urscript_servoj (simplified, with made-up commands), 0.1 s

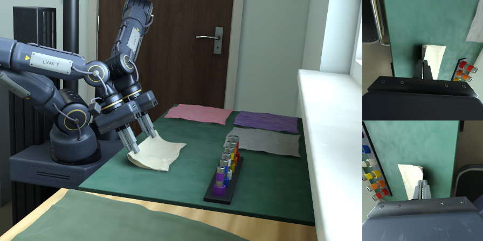R joints -44 -38 -46 136 -58 52 -67, 314 -337 813, 49 0 -87, -87 1 -49, 2. L joints -61 43 12 98 -50 61 10, 315 -175 812, 49 0 -87, 87 0 49, 2. Torso joints 312. Base. Camera 678 -1469 1206, -20 95 -25, 97 22 6
right: servoj([-0.7763, -0.6567, -0.7966, 2.3754, -1.0170, 0.9097, -1.1629])
right: rq_move(250)
left: servoj([-1.0733, 0.7582, 0.2080, 1.7048, -0.8787, 1.0589, 0.1683])
left: rq_move(250)
set_torso([0.312])
set_base([0.000, 0.000, 0.0000])

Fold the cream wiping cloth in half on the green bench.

right: servoj([-0.7390, -0.7032, -0.7788, 2.4189, -1.0472, 0.8917, -1.1582])
right: rq_move(254)
left: servoj([-1.1102, 0.7639, 0.1965, 1.7335, -0.9049, 1.0486, 0.2269])
left: rq_move(253)
set_base([0.000, 0.000, -0.0002])
